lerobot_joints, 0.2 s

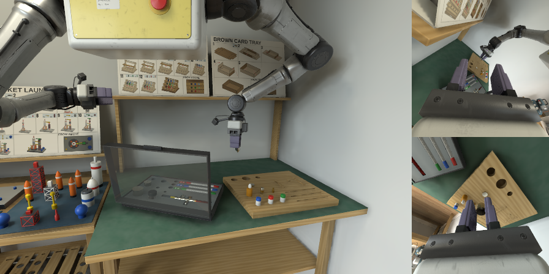R joints 69 54 -122 119 56 -58 4, 310 -265 197, -9 -1 -100, 96 -27 -8, 19. L joints -37 18 23 131 114 -66 -50, 255 250 391, 47 -88 0, -76 -41 50, 47. Torso joints 766. Base. Camera -562 -199 422, 97 7 -22, 7 -100 2
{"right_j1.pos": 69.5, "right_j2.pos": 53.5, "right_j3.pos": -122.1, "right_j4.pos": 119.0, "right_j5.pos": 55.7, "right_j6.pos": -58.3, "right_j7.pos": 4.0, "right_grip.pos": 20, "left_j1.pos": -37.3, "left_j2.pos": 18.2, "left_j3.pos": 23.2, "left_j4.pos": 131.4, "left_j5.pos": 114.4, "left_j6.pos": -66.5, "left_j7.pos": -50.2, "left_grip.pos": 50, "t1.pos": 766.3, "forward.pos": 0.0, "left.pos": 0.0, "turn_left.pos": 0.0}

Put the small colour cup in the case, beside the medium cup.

{"right_j1.pos": 69.9, "right_j2.pos": 43.1, "right_j3.pos": -122.9, "right_j4.pos": 118.0, "right_j5.pos": 56.7, "right_j6.pos": -59.1, "right_j7.pos": -3.7, "right_grip.pos": 15, "left_j1.pos": -37.3, "left_j2.pos": 18.2, "left_j3.pos": 23.3, "left_j4.pos": 131.3, "left_j5.pos": 114.5, "left_j6.pos": -66.5, "left_j7.pos": -50.3, "left_grip.pos": 50, "t1.pos": 766.6, "forward.pos": 0.1, "left.pos": 0.0, "turn_left.pos": 0.0}
